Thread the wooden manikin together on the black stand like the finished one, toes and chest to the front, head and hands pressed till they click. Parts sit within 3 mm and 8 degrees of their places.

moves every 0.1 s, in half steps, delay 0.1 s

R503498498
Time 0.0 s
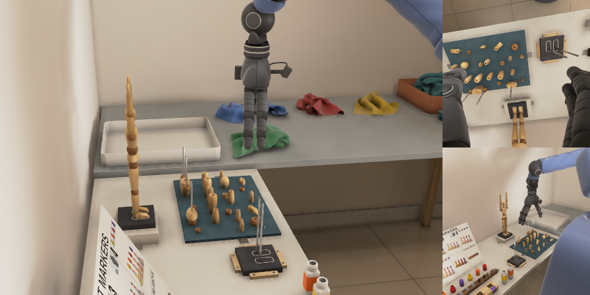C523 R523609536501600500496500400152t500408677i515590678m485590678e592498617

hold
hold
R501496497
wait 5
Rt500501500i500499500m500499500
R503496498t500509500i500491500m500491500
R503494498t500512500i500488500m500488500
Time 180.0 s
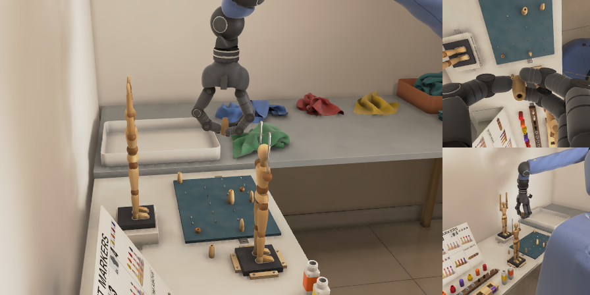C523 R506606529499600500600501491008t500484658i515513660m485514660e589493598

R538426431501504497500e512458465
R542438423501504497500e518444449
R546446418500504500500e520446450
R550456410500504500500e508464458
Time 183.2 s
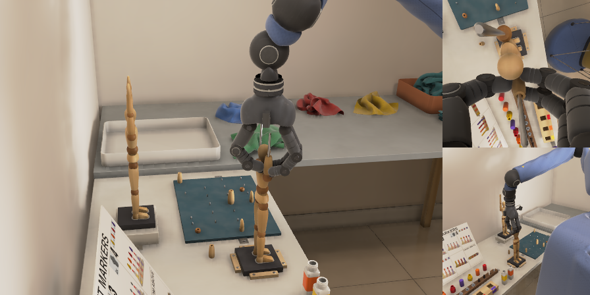C523 R528617490504600504599497484008t500484658i515513660m485514660e577491575

Rt500499500i500501500m500501500
Rt500498500i500502500m500502500
Rt500496500i500504500m500504500
Rt500495500i500505500m500505500
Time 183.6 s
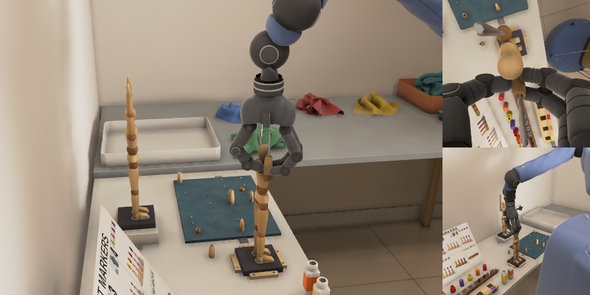C523 R528617490504600504599497484012t500482658i515515660m485516660e577491575

Ri500506500m500505500
Rt500498500i500504500m500503500
hold
hold
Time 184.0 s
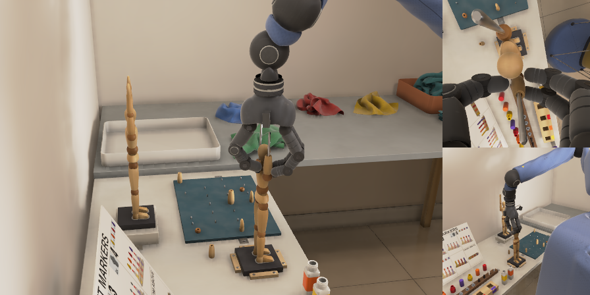C523 R528617490504600504599497484021t500478658i515521660m485521660e577491575

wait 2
R501478497
R501454497
R502424499
R502406499e540452495
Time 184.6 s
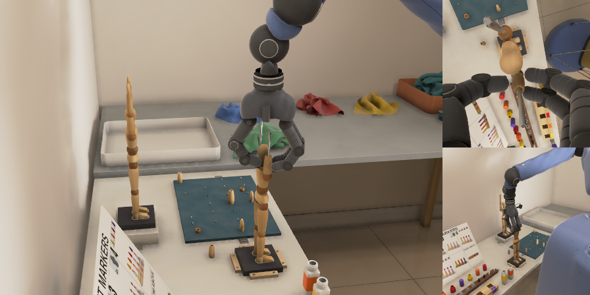C523 R528611490504600504599497484021t500478658i515521660m485521660e581487575

R501396504500496500500e547446495
R497398514500492500500e547452497
R494420531500486500500e542464508
R490452550500480500500e537476519
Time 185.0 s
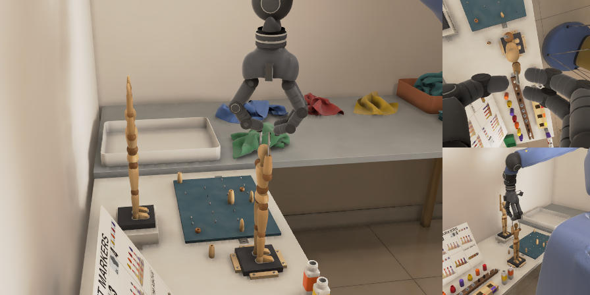C523 R527589492503600503599497488021t500478658i515521660m485521660e592476576

R485490571500474500500
R483522582500468500500
R484546586500466500500
R483562582501466502500
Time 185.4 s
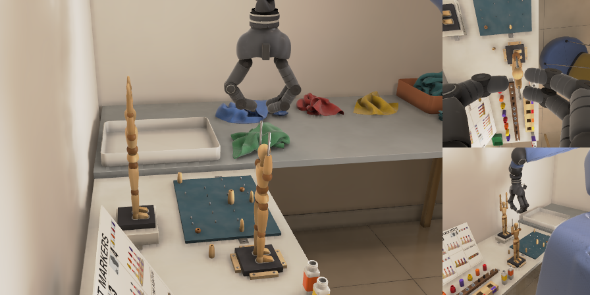C523 R524589508503600503600497509021t500478658i515521660m485521660e596477585

R485572578499468503500e500532550
R485574573499470503500
R486576572499472503500
R487578569498472501500
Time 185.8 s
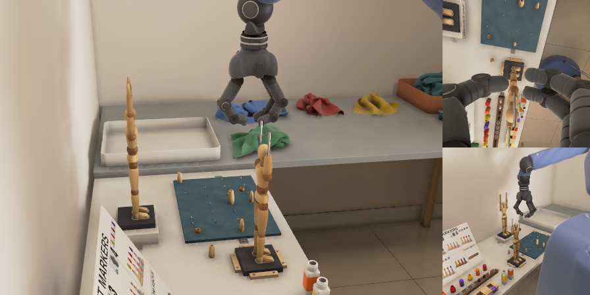C523 R520605526501600502595498532021t500478658i515521660m485521660e596485596

R487582567498472501500
R486584565501474502500
R486582561501476502500e483568550
R488584561499476503500e484582559
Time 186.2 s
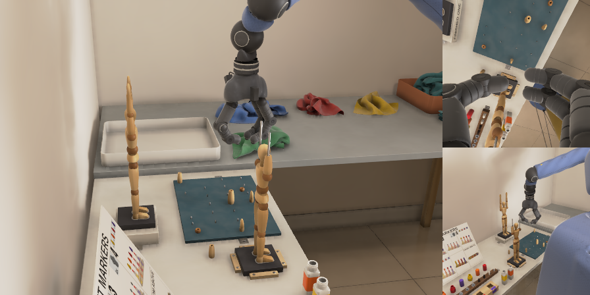C523 R517624541501600502586498551021t500478658i515521660m485521660e594496606

R489590563498476501500e484596566
R489586558500476500500e485586553
R488588557501478502500e488588549
R488588554501478502500e491588547
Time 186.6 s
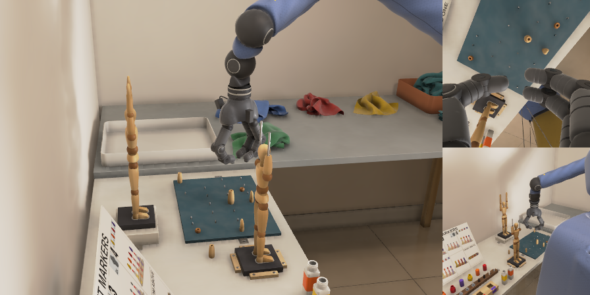C523 R514643554501600500575499566021t500478658i515521660m485521660e591515618

R490588550499480503500
R490584543499482503500e494576533
R496566529501488502500e494576531
R498546516501494502500e495558521
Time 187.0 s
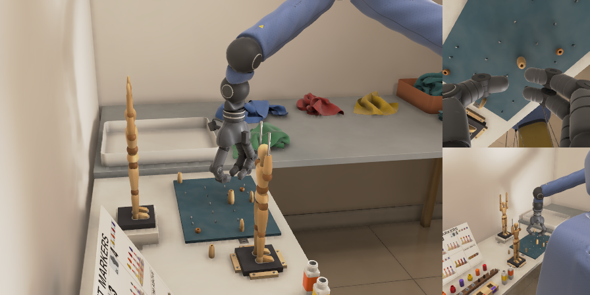C523 R512663565501600500565500576021t500478658i515521660m485521660e590531625

R499522506
hold
R502496496500500500500
hold
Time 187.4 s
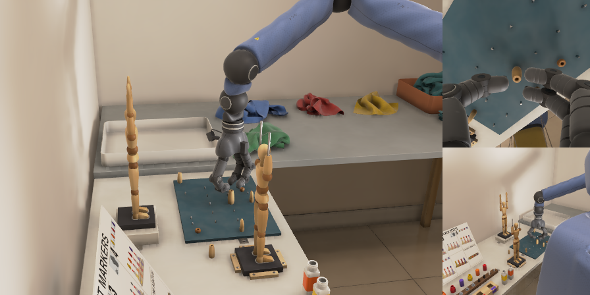C523 R512667567500600500564500577021t500478658i515521660m485521660e589534627

hold
R501514497
R499532496
R499544496
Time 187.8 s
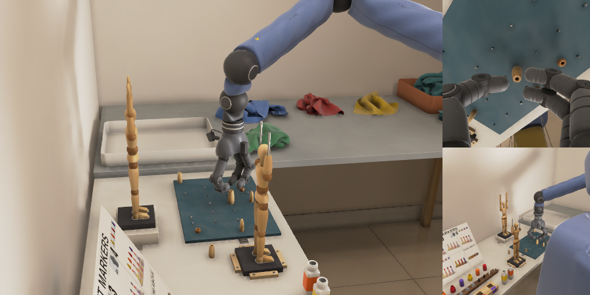C523 R512670566500600500564500577021t500478658i515521660m485521660e588536626

R501542497
R503532498
R502520499
hold
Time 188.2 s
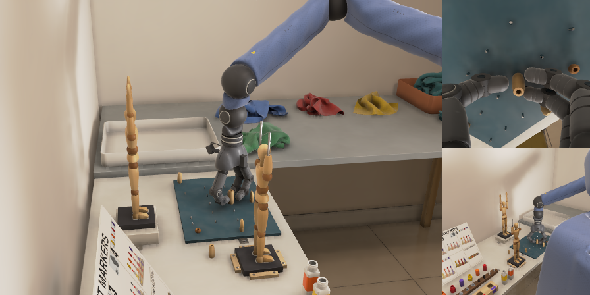C523 R511678566500600500564500577021t500478658i515521660m485521660e586541626

hold
Rt500505500i500496500m500495500
Rt500506500i500495500
Ri500495500m500495500
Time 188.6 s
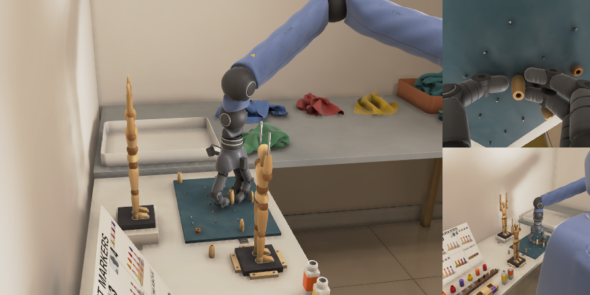C523 R511679566500600500564500577017t500480658i515519660m485519660e586541626

Rt500504500i500495500m500495500
Ri500495500m500495500
Rt500498500i500499500m500499500
Rt500500498i500499498m500499498
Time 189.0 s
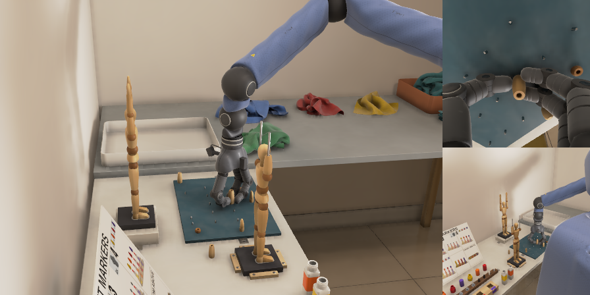C523 R511679566500600500564500577009t500484659i515514661m485514661e586541626

Rt500501498i500499498m500499498
Rt500504499i500498499m500498499
hold
hold
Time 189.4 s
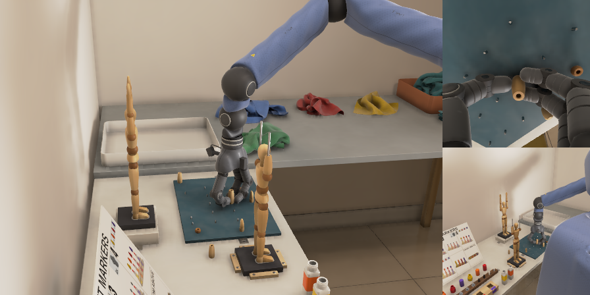C523 R511679566500600500564500577009t500484658i515514660m485514660e586541626

Rt500502499i500497499m500497499
hold
hold
R502488499
R501478497
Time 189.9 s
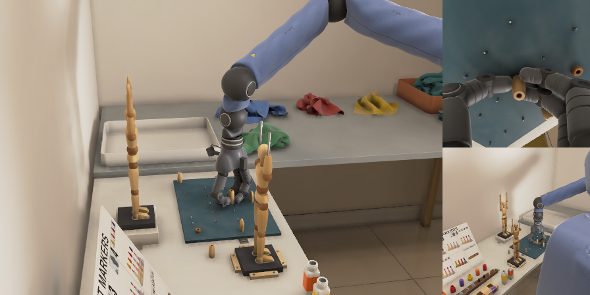C523 R511679566500600500564500577008t500484658i515514660m485514660e587541627

R502464492
R504450485e503474493
R508430473500504500500e505460489
R511416459500506500500
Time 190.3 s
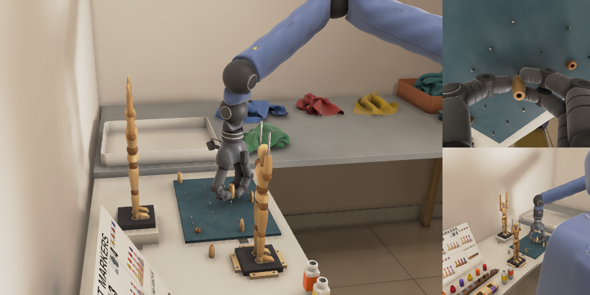C523 R512670564500600500564500577008t500484658i515514660m485514660e588534626

R512408451502508499500
R512406446502510499500
R513406441500510500500
R516408441500508500500e502450474
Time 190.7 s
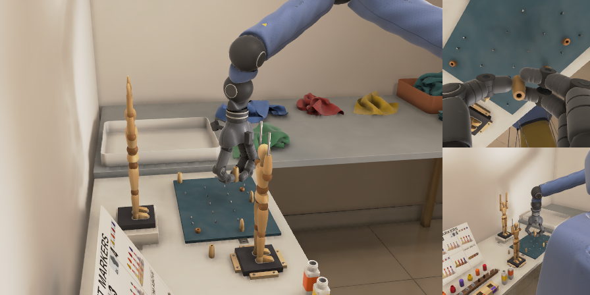C523 R514651554499600500569500572008t500484658i515514660m485514660e589524622

R516410441499508498500e500450471
R514408439499510498500e499454470
R513410438499510498500e502438460
R514412439501510497500e507422449
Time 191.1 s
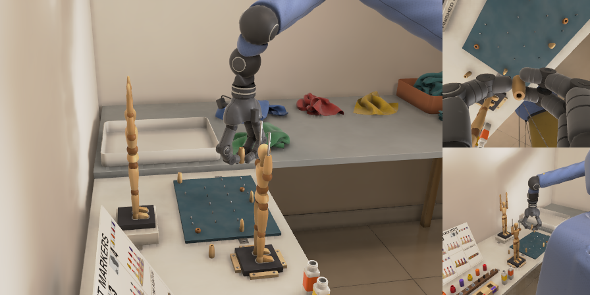C523 R517632541499600500574500567008t500484658i515514660m485514660e590511615

R515410437502510499500e507430454
R517412436500510500500e506450462
R515414437499510498500e512438453
R515416437499510498500e518428444
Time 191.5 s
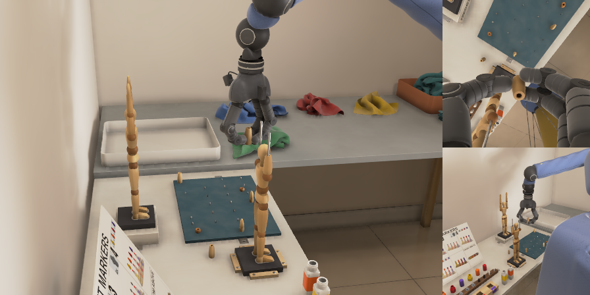C523 R520612528499600500579500561008t500484658i515514660m485514660e592496604

R516416431499510498500e513438448
R516418431499512498500
R513432438500510500500
R512448446500508500500e508464458
